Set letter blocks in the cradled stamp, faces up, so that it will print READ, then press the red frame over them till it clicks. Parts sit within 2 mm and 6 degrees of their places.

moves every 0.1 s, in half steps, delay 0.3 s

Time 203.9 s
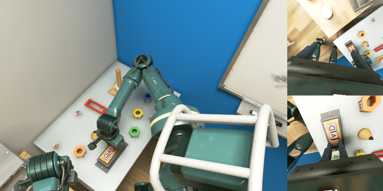C555 R477735345500600500417500555021e512673411 L453682289500600500490500599110e479635219

R500520500
R500518500
hold
hold
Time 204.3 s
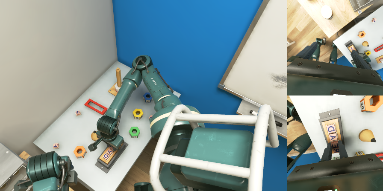C555 R477739345500600500416500555021e512674411 L453682289500600500490500599110e479635219

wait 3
R498500500500500500510
R498500500500500500509
hold
hold
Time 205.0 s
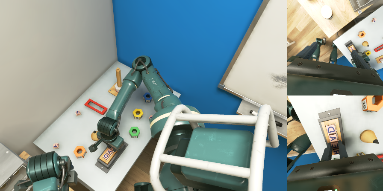C555 R477740345500600499416501555021e512675411 L453682289500600500490500599110e479635219

R500492500500500500536
R500476500
R493462519500514500500
R478458551502536500500
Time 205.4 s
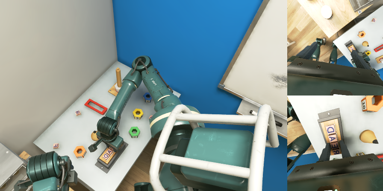C555 R477740345500600499416501555031e512674411 L453682289500600500490500599110e479635219

R465466579502554500500
R458484593500564500500
R455498599500570500500
R455506601500570500500
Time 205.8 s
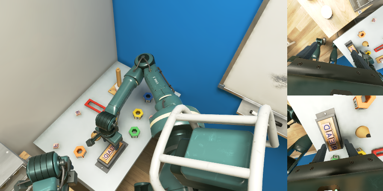C555 R474733351500600500427500568066e518669413 L453682289500600500490500599110e479635219

R455512601502570500500
R455516601502570500500
R455520599500570500500
R457522599502570502500
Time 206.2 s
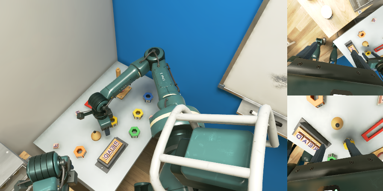C555 R465732372500600499467501594066e526665415 L453682289500600500490500599110e479635219

R458524597502568502500
R458526595502564500500
R463526580500554500500
R475524553500538500500
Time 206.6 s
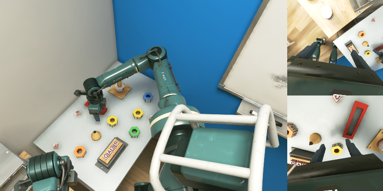C555 R456737393500600500518500598066e525665415 L453682289500600500490500599110e479635219

R488516526502520502500
R496508511
hold
hold
